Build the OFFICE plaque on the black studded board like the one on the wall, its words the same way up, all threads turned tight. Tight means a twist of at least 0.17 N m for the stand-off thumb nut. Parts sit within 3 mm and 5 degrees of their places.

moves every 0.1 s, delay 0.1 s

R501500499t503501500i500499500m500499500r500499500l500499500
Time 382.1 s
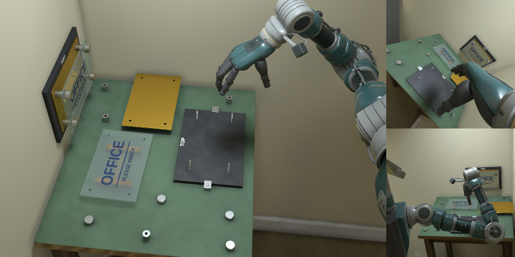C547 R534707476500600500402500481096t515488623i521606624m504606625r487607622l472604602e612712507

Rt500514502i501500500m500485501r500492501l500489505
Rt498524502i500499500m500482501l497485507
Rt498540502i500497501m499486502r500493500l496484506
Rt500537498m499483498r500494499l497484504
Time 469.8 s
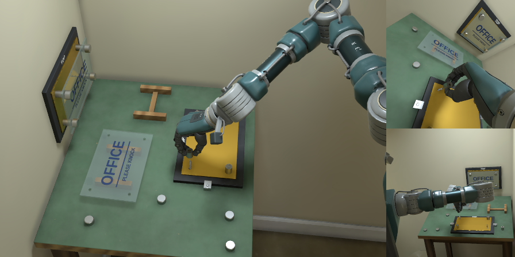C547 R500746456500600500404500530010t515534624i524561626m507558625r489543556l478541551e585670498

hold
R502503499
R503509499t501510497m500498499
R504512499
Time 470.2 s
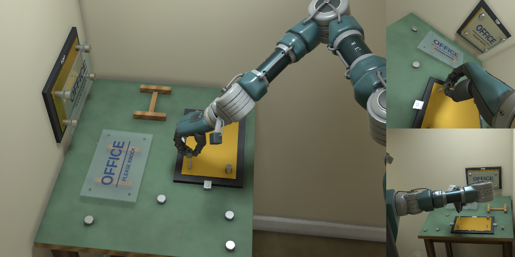C547 R500747456500600500405500530010t516534625i523561626m507558625r489543556l478541551e585670498

R502510499
R502508499
R501506499i499492497
R501504499t500510497m500497499
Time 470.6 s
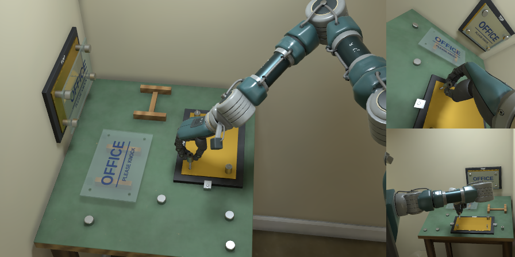C547 R500751456500600500405500530010t516534625i523561626m507558625r489543556l478541551e584670498

hold
hold
Rt501511497
hold
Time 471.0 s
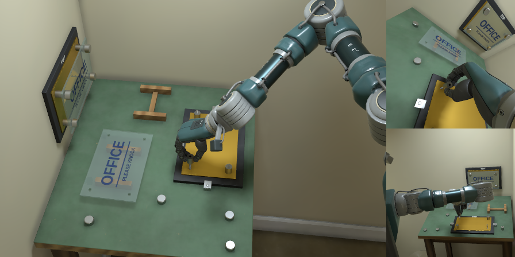C547 R500753456500600500405500530010t515534624i524561625m507558625r489543556l478541551e583671498

R501501499m499496499
R501505499
R501509499
R501511500
R502512500
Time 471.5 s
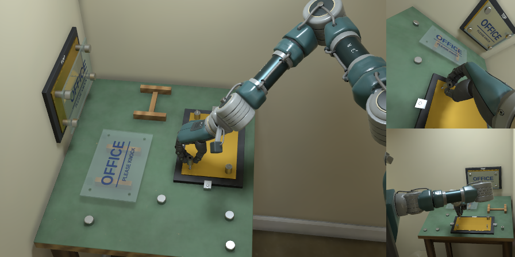C547 R500755456500600500404500530010t515535625i524561625m506557625r489543556l478541551e582671498

R502511499
R501508499
R501505499
R501503499
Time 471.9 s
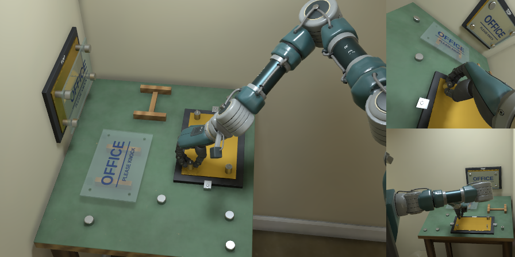C547 R500759456500600500404500530010t515535625i524561625m506557625r489543556l478541551e581672497

hold
hold
Rt502512496i498491497m500498499
hold
